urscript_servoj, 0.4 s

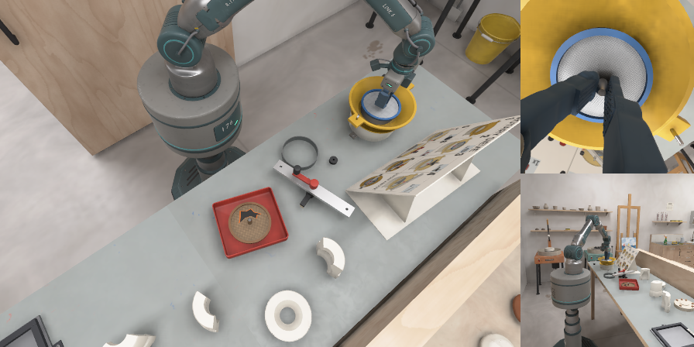R joints -29 43 86 0 51 30, 579 302 115, 0 0 -100, 3 100 0, 12. Torso joints 258. Base. Camera 640 -478 928, -26 36 -90, 82 58 0
servoj([-0.5034, 0.7586, 1.4948, 0.0001, 0.8876, 0.5313])
rq_move(220)
set_torso([0.258])
set_base([0.000, 0.000, 0.0000])

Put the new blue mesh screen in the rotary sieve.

servoj([-0.5005, 0.7562, 1.4975, -0.0002, 0.8870, 0.5286])
rq_move(255)
set_base([0.000, 0.000, -0.0001])
